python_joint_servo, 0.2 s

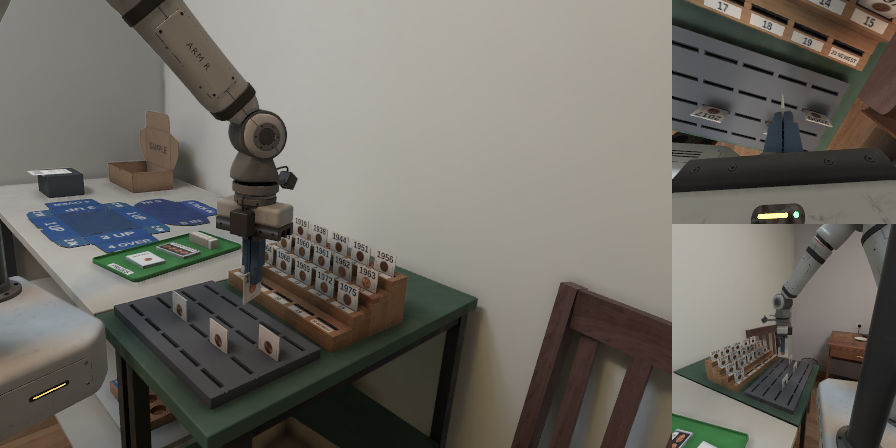R joints -62 18 119 -1 43 -37, 268 386 941, 0 -1 -100, 99 17 0, 0. Torso joints 472. Base. Camera 733 -133 1238, -50 82 -28, 84 54 8
arm.servo_j([-1.081, 0.318, 2.078, -0.012, 0.753, -0.653])
arm.gripper.move(0.000)
torso.move(0.472)
base.move(0.000, 0.000, 0.000)

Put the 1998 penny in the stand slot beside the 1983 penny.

arm.servo_j([-1.155, 0.361, 2.010, -0.004, 0.782, -0.087])
arm.gripper.move(0.001)
